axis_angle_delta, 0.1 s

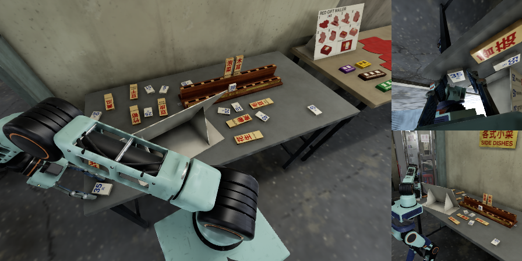R 357 335 826, -37 -52 -77, 82 -58 0, 59. Base. Camera -15 100 1459, 53 -29 -80, -48 -88 0

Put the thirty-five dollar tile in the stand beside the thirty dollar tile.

position: 0.0 0.0 0.0; rotation: 0.89 -0.46 -0.02 0.5; gripper: 3.0
